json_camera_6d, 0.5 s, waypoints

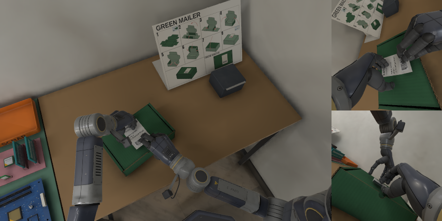R -80 116 823, -62 -22 75, -42 -71 -56, 12, tips 15 31 125, 24 58 125, 6 57 124, -10 42 58, -22 41 52. L -150 86 845, -6 55 83, -53 69 -49, 54, tips 15 -12 124, 21 -80 125, 4 -81 125, -12 -82 122, -28 -84 110. Base. Camera 883, -1 -47 -88
{"right": {"position": [-0.080, 0.116, 0.823], "rotation": [-0.657, 0.666, -0.353, -0.425, -0.714, -0.556], "gripper": 0.012, "thumb": [0.015, 0.031, 0.125], "index": [0.024, 0.058, 0.125], "middle": [0.006, 0.057, 0.124], "ring": [-0.010, 0.042, 0.058], "little": [-0.022, 0.041, 0.052]}, "left": {"position": [-0.150, 0.086, 0.845], "rotation": [0.847, 0.469, -0.251, -0.529, 0.690, -0.494], "gripper": 0.054, "thumb": [0.015, -0.012, 0.124], "index": [0.021, -0.080, 0.125], "middle": [0.004, -0.081, 0.125], "ring": [-0.012, -0.082, 0.122], "little": [-0.028, -0.084, 0.110]}, "base": [0.000, 0.000, 0.000]}

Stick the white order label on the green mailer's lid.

{"right": {"position": [-0.060, 0.136, 0.810], "rotation": [-0.658, 0.666, -0.352, -0.425, -0.715, -0.555], "gripper": 0.017, "thumb": [0.015, 0.029, 0.124], "index": [0.024, 0.061, 0.125], "middle": [0.006, 0.061, 0.125], "ring": [-0.010, 0.041, 0.063], "little": [-0.021, 0.039, 0.059]}, "left": {"position": [-0.152, 0.093, 0.853], "rotation": [0.849, 0.464, -0.252, -0.524, 0.677, -0.517], "gripper": 0.061, "thumb": [0.015, -0.012, 0.124], "index": [0.021, -0.088, 0.125], "middle": [0.003, -0.087, 0.126], "ring": [-0.012, -0.082, 0.122], "little": [-0.028, -0.085, 0.109]}, "base": [0.000, 0.000, 0.000]}
